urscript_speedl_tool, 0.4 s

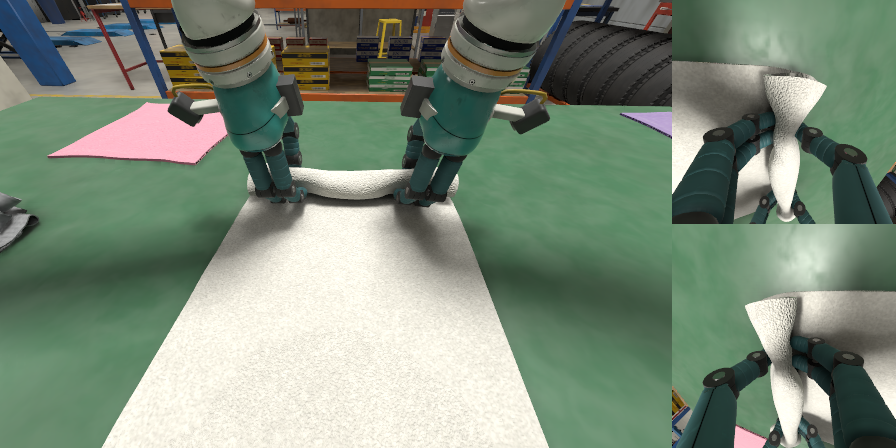R 95 189 282, -11 94 32, -5 31 -95, 13, tips 0 -15 146, 12 15 147, -12 15 147. L -56 188 286, 16 94 30, 8 -32 95, 15, tips 0 17 146, 12 -15 147, -12 -15 147. Base. Head 0 43. Camera 1038, 0 68 73, 100 0 0

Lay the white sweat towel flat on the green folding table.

speedl(in_tool([-0.001, 0.006, -0.012, 0.52, -0.04, -0.08]), a=5) # right
rq_move(232) # right
set_thumb([0.000, 0.000, 0.000]) # right
set_index([0.000, 0.000, 0.000]) # right
set_middle([0.000, -0.002, 0.000]) # right
speedl(in_tool([-0.002, -0.008, -0.012, -0.51, -0.06, 0.07]), a=5) # left
rq_move(229) # left
set_thumb([0.000, 0.000, 0.000]) # left
set_index([0.000, 0.000, 0.000]) # left
set_middle([0.000, 0.000, 0.000]) # left
set_base([0.000, 0.000, 0.000])
set_head([0.00, 0.00])
